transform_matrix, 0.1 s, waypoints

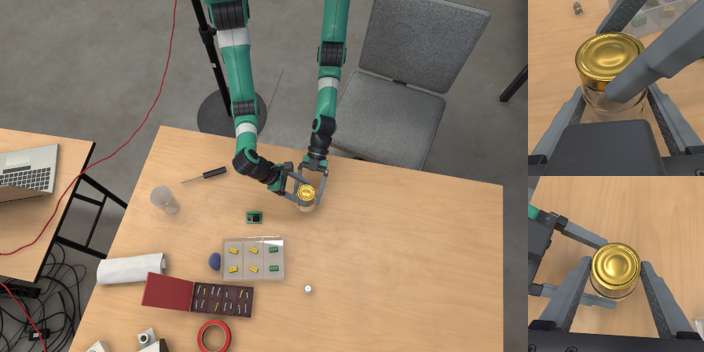R 454 -267 98, 49 49 -72, 71 -70 0, 58. L 456 -262 42, 53 -68 -50, -79 -62 0, 68. Base. Camera 777 -520 1182, -38 15 -91, 55 83 -9
right matrix: 0.508 0.709 0.489 0.454 0.510 -0.705 0.493 -0.267 0.695 -0.002 -0.719 0.098; gripper: 0.058
left matrix: 0.309 -0.788 0.532 0.456 -0.399 -0.615 -0.680 -0.262 0.863 -0.002 -0.504 0.042; gripper: 0.068
base: 0.000 0.000 0.000

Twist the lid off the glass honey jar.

right matrix: 0.178 0.970 0.165 0.456 0.702 -0.243 0.670 -0.267 0.690 -0.004 -0.724 0.097; gripper: 0.050
left matrix: 0.311 -0.786 0.534 0.455 -0.393 -0.618 -0.681 -0.262 0.865 0.002 -0.501 0.042; gripper: 0.060
base: 0.000 0.000 0.001
